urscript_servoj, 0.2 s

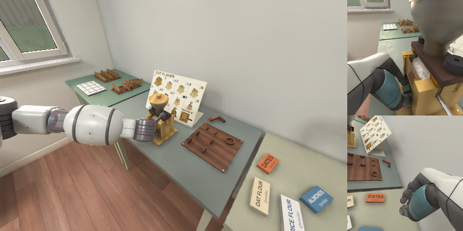R joints 111 78 -66 112 91 -70 5, 667 -386 314, 2 -2 -100, 87 50 0, 4, tips 21 46 153, 30 70 154, 6 71 155. L joints 103 66 -99 125 25 -87 151, 682 351 39, 48 -14 -86, -32 -95 -2, 12, tips 22 -35 153, 23 -81 155, 9 -54 92. Torso joints 432. Base. Head 22 37. Camera 218 33 572, 74 30 -60, 37 -93 0
servoj([1.9454, 1.3548, -1.1573, 1.9612, 1.5856, -1.2187, 0.0868]) # right
rq_move(246) # right
set_thumb([0.021, 0.046, 0.153]) # right
set_index([0.030, 0.070, 0.154]) # right
set_middle([0.006, 0.071, 0.155]) # right
servoj([1.7986, 1.1538, -1.7349, 2.1790, 0.4385, -1.5229, 2.6319]) # left
rq_move(229) # left
set_thumb([0.022, -0.035, 0.153]) # left
set_index([0.023, -0.081, 0.155]) # left
set_middle([0.009, -0.054, 0.092]) # left
set_torso([0.432])
set_base([0.000, 0.000, 0.0000])
set_head([0.3838, 0.6463])

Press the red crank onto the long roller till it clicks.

servoj([1.9457, 1.3553, -1.1571, 1.9621, 1.5856, -1.2189, 0.0874]) # right
set_thumb([0.021, 0.045, 0.153]) # right
set_index([0.030, 0.069, 0.154]) # right
servoj([1.7997, 1.1654, -1.7325, 2.1916, 0.4392, -1.5253, 2.6293]) # left
rq_move(228) # left
set_thumb([0.022, -0.034, 0.153]) # left
set_base([0.000, 0.000, -0.0002])
set_head([0.3821, 0.6465])
